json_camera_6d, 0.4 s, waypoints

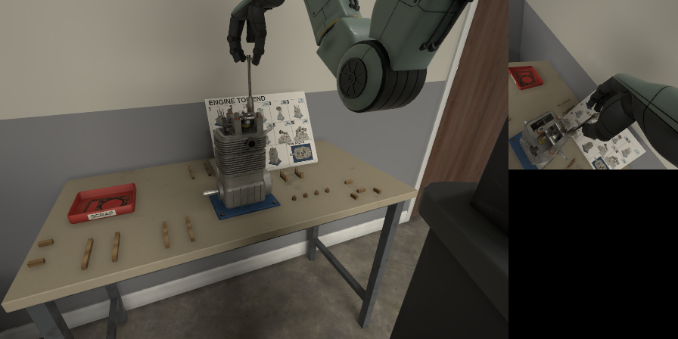R -18 -296 678, -6 86 50, -70 -39 59, 38, tips 19 27 149, 31 83 150, 9 84 150, -13 49 79. Base. Camera 1218, -1 -90 -45
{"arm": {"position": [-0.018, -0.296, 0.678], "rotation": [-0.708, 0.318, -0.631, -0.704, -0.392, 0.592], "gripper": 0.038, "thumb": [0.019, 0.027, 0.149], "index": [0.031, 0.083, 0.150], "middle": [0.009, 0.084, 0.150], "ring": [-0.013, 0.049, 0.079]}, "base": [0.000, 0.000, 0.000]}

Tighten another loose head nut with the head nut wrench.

{"arm": {"position": [-0.021, -0.298, 0.680], "rotation": [-0.983, 0.087, -0.163, -0.184, -0.528, 0.829], "gripper": 0.000, "thumb": [0.022, 0.058, 0.139], "index": [0.029, 0.069, 0.146], "middle": [0.007, 0.070, 0.145], "ring": [-0.013, 0.049, 0.075]}, "base": [0.000, 0.000, 0.000]}
